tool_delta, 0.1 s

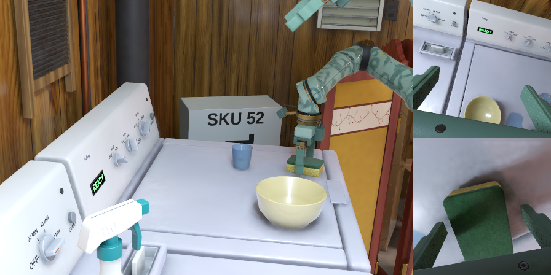R 295 548 1405, 0 100 0, 42 0 91, 100. L 168 110 1033, -68 73 8, 12 0 99, 110. Camera 571, 1 32 95, 100 -3 0

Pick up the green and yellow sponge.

R500500503500500500500 L500500500
